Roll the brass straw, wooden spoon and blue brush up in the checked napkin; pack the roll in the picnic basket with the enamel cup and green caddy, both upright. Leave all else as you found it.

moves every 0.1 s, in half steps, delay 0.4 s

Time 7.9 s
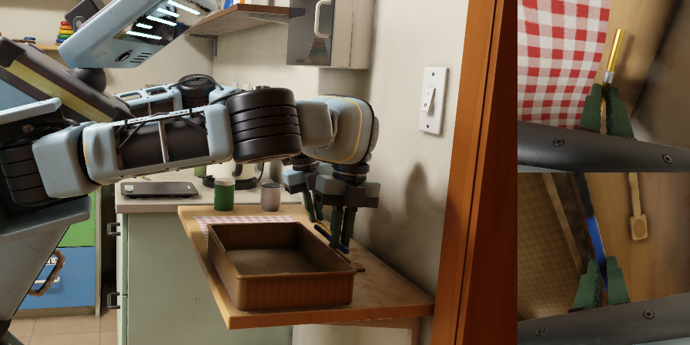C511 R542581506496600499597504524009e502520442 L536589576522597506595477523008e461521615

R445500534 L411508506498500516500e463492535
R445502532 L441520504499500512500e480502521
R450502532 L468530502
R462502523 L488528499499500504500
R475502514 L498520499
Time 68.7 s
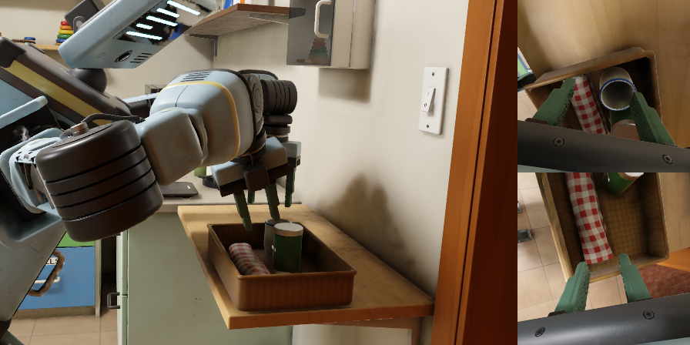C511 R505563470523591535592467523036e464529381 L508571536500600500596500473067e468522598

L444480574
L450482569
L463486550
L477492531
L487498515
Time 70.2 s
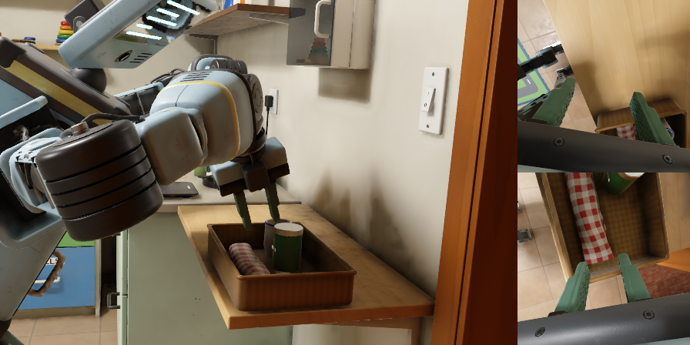C511 R505563470523591535592467523036e464529381 L484562567500600500596500473067e447520633

hold
hold
hold
hold
hold
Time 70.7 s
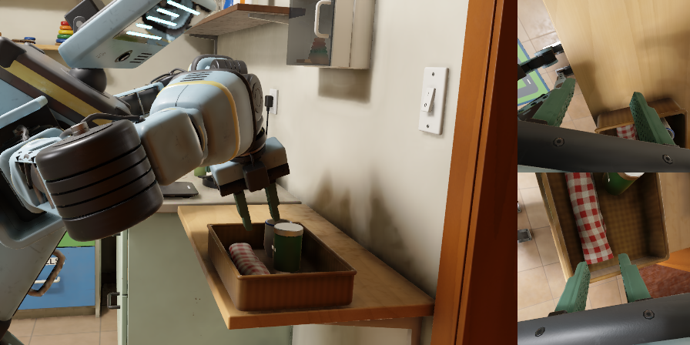C511 R505563470523591535592467523036e464529381 L484562567500600500596500473067e447520633

done
